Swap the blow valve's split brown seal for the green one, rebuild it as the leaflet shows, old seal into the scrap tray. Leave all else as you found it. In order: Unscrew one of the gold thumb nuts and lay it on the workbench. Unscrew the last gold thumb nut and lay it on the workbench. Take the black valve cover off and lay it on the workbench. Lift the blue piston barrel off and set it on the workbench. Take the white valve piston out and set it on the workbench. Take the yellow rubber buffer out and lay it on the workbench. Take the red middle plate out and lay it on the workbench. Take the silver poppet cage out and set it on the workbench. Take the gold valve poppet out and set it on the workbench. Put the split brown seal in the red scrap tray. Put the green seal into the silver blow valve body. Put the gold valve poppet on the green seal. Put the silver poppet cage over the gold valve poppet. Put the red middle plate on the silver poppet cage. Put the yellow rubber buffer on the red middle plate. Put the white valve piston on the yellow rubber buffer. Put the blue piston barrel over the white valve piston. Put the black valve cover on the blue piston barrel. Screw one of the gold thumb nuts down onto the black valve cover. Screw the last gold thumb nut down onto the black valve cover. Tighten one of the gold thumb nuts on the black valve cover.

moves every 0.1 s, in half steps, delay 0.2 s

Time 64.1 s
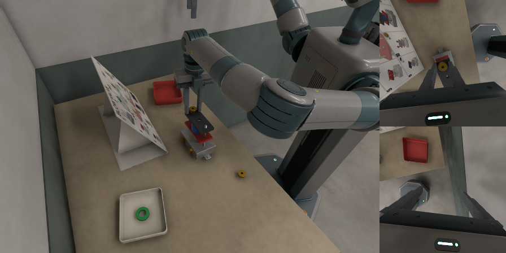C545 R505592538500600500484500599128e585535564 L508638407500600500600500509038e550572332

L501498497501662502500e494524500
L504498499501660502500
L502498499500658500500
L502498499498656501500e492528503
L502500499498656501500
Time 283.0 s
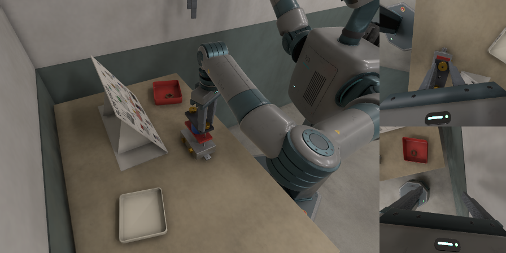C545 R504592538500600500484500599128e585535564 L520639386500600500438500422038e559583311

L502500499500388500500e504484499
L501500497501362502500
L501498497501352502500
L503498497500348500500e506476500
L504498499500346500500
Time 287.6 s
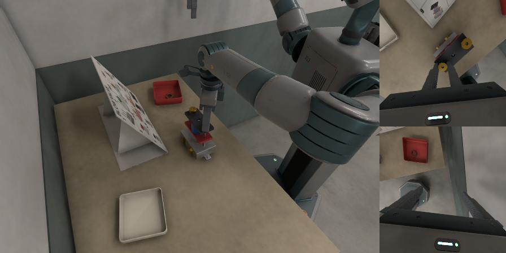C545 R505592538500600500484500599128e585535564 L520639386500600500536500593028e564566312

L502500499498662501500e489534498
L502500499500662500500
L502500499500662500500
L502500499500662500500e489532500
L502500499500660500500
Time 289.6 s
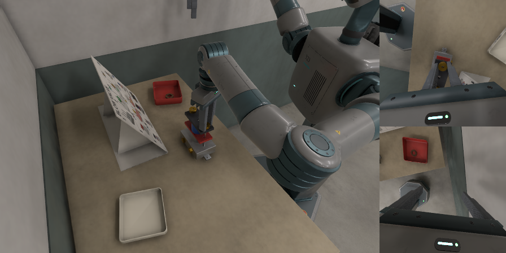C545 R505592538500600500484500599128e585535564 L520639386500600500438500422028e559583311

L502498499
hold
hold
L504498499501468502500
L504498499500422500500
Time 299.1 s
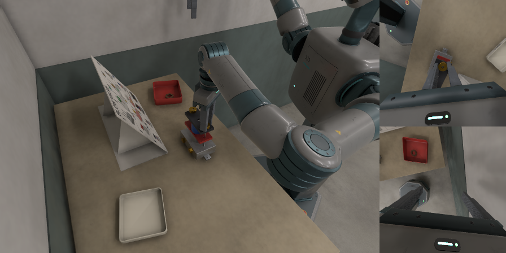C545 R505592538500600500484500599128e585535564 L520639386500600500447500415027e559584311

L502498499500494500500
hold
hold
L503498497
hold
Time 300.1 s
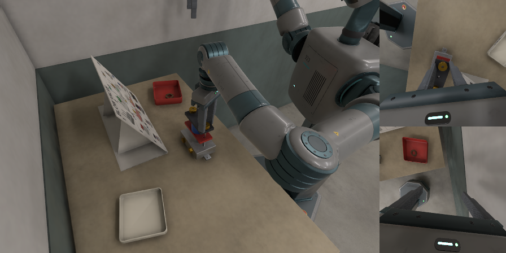C545 R505592538500600500484500599128e585535564 L520639386500600500442500419042e559584311

L503472501500498500500
L500450504501490502500
L488442524501456502500e490458529
L474448546501418502500e479448553
L464466564500388500500e468456569
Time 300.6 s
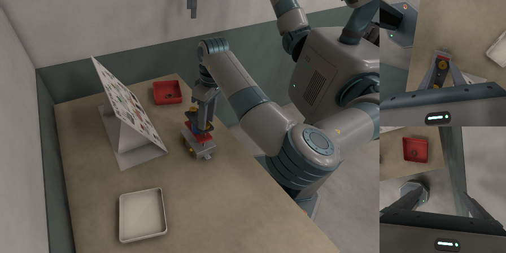C545 R505592538500600500484500599128e585535564 L519633387500600500447500415042e559581313

L458482575500372500500e466460576
L456496578500368500500
L459508575501370502500
L467526559501394502500
L477542543501422502500
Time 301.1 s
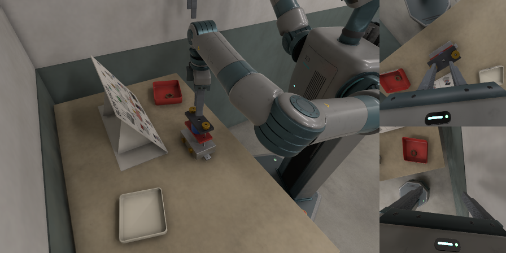C545 R504592538500600500484500599128e585535564 L511630401501600499525499403042e553573327

L489550523501456502500
L495546510e492518507
L501530502e496512501
L502516499
hold
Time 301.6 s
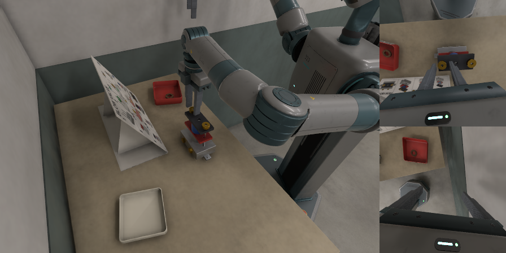C545 R504592538500600500484500599128e585535564 L508638406500600500557500417042e550576332

hold
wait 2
L503498501
L503498503
hold
hold
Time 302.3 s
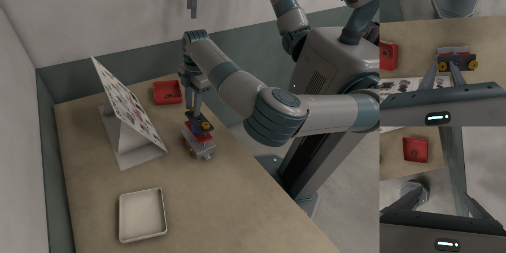C545 R505592538500600500484500599128e585535564 L508639406500600500556500417042e550576332

hold
hold
L502498499500498500460
L502498499500498500460
L502498499502500499472
hold
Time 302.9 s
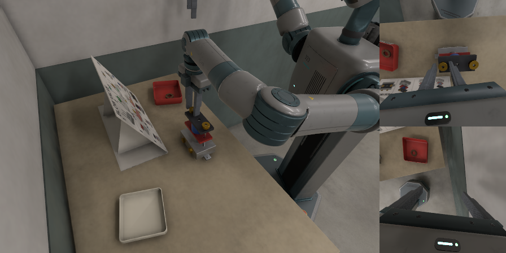C545 R505592538500600500484500599128e585535564 L508639407500600500557500418028e549576332

L502498499500510500500
L502498499500528500500
L502498499501548502500
L502498499501560502500
L502498499500558500500
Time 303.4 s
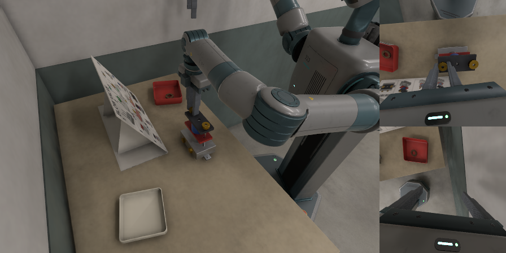C545 R505592538500600500484500599128e585535564 L508639407500600500551500414027e549577332

L502498499500546500500
L502498499500534500500
L502498499500528500500
L502498499500526500500
L502498499500524500500e499500503
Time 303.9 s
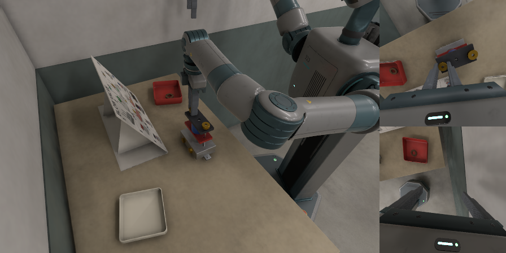C545 R505592538500600500484500599128e585535564 L508639407500600500523500403027e549578332

L502498499500524500500
L502498499500496500500
hold
hold
hold
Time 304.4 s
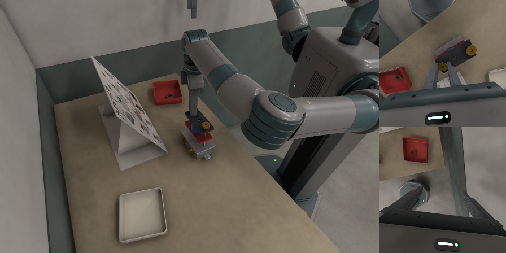C545 R505592538500600500484500599128e585535564 L508639407500600500512500401027e549578332

L504498499
L504498499500498500533
hold
L504496499
hold
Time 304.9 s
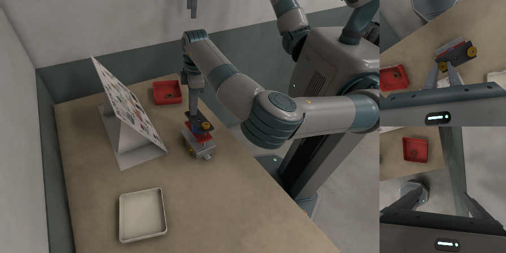C545 R505592538500600500484500599128e585535564 L508639407500600500516500401048e549578332

L501490497
L501470497
L505442496
L512412487
L524396472
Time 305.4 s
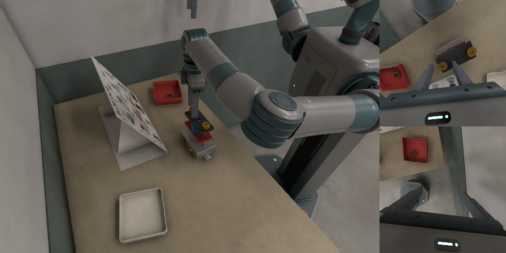C545 R504592538500600500484500599128e585535564 L508637407500600500516500401060e549577333

L539396451
L556408432
L567422415e554464422
L574434406e564462414
L576442406500500500500e576452412
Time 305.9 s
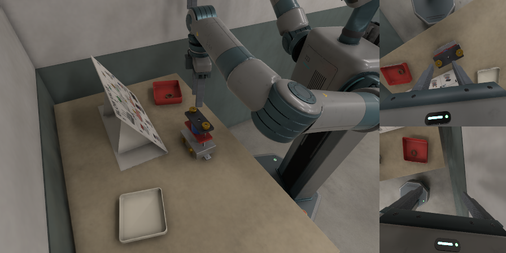C545 R505592538500600500484500599128e585535564 L514619399500600500516500401060e556568325

L574448411e576456418
L563456423e565468433
L550466439
L532480460
hold
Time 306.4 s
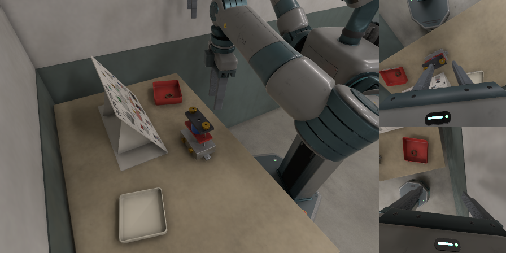C545 R505592538500600500484500599128e585535564 L527608383499600500516500401060e569560309

hold
hold
hold
hold
L502498499
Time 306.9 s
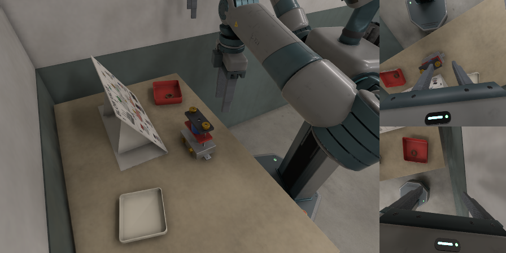C545 R504592538500600500484500599128e585535564 L530606379500600500516500401060e571560308

hold
hold
hold
hold
hold
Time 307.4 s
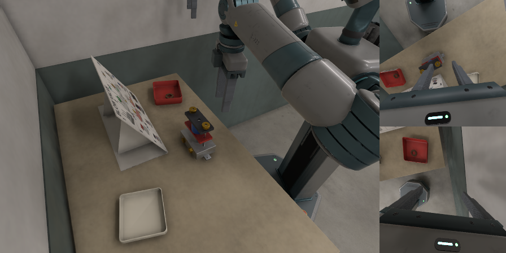C545 R505592538500600500484500599128e585535564 L530606379500600500516500401060e571560308

done
